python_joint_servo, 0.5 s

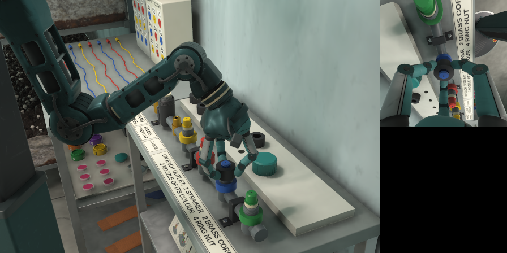R joints 75 8 117 -11 -85 -165, 159 -377 954, 0 -1 -100, 5 100 -1, 33, tips 0 -24 151, 22 13 151, -22 13 151. Torso joints 766. Base. Camera -560 -565 1468, 82 30 -48, 32 -95 -5
arm.servo_j([1.311, 0.131, 2.038, -0.194, -1.489, -2.888])
arm.gripper.move(0.033)
arm.move_thumb(0.000, -0.024, 0.151)
arm.move_index(0.022, 0.013, 0.151)
arm.move_middle(-0.022, 0.013, 0.151)
torso.move(0.766)
base.move(0.000, 0.000, 0.000)

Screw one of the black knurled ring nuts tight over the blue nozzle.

arm.servo_j([1.252, 0.160, 1.989, -0.394, -1.559, -2.619])
arm.gripper.move(0.019)
arm.move_thumb(0.000, -0.002, 0.140)
arm.move_index(-0.006, -0.003, 0.134)
arm.move_middle(0.007, -0.004, 0.133)
base.move(0.000, 0.000, -0.001)
